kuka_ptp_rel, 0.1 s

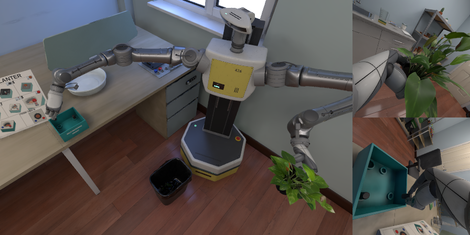R joints 46 86 -45 51 114 -47 -77, 626 -838 855, 29 -44 -85, 84 54 0, 3, tips 16 36 134, 17 62 135, 7 48 68, -11 46 60. L joints 100 94 -98 133 -152 61 -10, 619 334 982, 78 -45 -43, -50 -87 0, 71, tips 12 -8 134, 25 -99 137, 8 -92 135, -11 -47 60. Torso joints 555. Base. Camera 1060 51 1681, -62 -24 -75, -37 93 1

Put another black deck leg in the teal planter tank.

R: GRIP(0.0)
L: GRIP(56.0)
